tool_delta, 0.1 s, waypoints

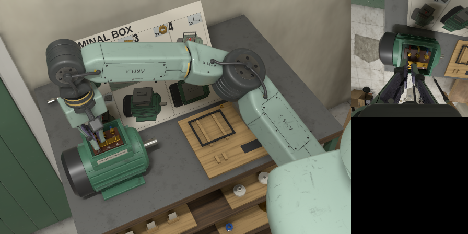R -252 803 584, 1 100 0, 85 -1 52, 7. Base. Camera 1855, -6 78 62, 100 8 0

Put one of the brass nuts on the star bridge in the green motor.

R502498501501501500499 B500500500
